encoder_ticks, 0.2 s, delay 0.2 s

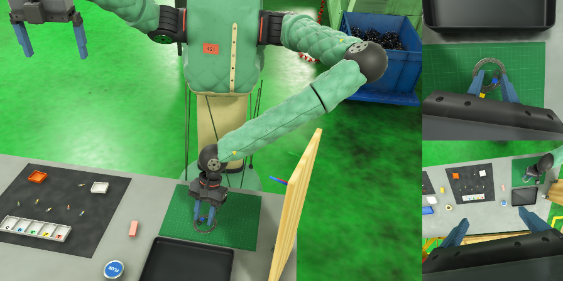R joints 141 38 -124 76 -54 100 -150, 823 -337 583, 0 0 -100, 0 100 0, 110. L joints 105 21 -124 102 78 -49 64, 805 -26 20, 31 -13 -94, -38 -93 0, 36. Torso joints 654. Camera 1516 41 925, -77 -5 -64, -7 100 0
3647,2478,640,2912,1433,3191,339,110,3244,2292,639,3209,2936,1488,2779,36,654

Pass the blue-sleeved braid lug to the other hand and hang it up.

3647,2478,640,2912,1433,3191,339,110,3242,2291,639,3207,2937,1488,2779,16,654
